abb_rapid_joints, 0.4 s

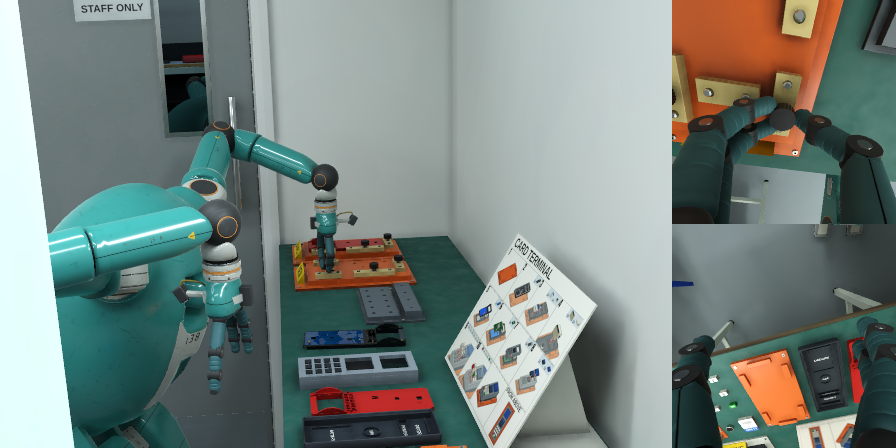R joints 121 120 -79 134 113 -93 -49, 325 -368 171, 0 1 -100, 0 100 1, 126, tips 0 -75 146, 12 74 147, -12 74 147. L joints 100 129 -93 119 -77 70 -60, 320 517 58, 0 0 -100, 34 -94 0, 14, tips 0 17 145, 12 -15 146, -12 -14 146. Torso joints 386. Base. Camera 726 -1563 720, -17 95 -25, 98 17 -4
T_ROB_R: MoveAbsJ [121.2,120.0,-79.1,133.7,113.4,-92.6,-48.8], vmax, fine, tool0;
T_ROB_R: g_MoveTo 126.1;
T_ROB_R: Set_thumb [0.0,-74.9,145.6];
T_ROB_R: Set_index [11.5,73.6,146.7];
T_ROB_R: Set_middle [-11.5,73.6,146.7];
T_ROB_L: MoveAbsJ [100.2,128.5,-92.7,118.9,-77.4,69.6,-59.6], vmax, fine, tool0;
T_ROB_L: g_MoveTo 14.3;
T_ROB_L: Set_thumb [0.0,17.1,144.6];
T_ROB_L: Set_index [11.5,-15.0,146.1];
T_ROB_L: Set_middle [-11.5,-13.7,146.2];
Set_torso [385.6];
Set_base [0.0,0.0,0.0];

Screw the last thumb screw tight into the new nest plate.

T_ROB_R: MoveAbsJ [121.3,120.0,-79.1,133.7,113.5,-92.6,-48.7], vmax, fine, tool0;
T_ROB_L: MoveAbsJ [99.8,129.6,-92.5,118.7,-77.7,69.7,-60.8], vmax, fine, tool0;
T_ROB_L: g_MoveTo 21.3;
T_ROB_L: Set_thumb [0.0,21.2,145.2];
T_ROB_L: Set_index [11.5,-19.1,146.4];
T_ROB_L: Set_middle [-11.5,-17.7,146.5];
Set_base [0.2,-0.1,0.0];
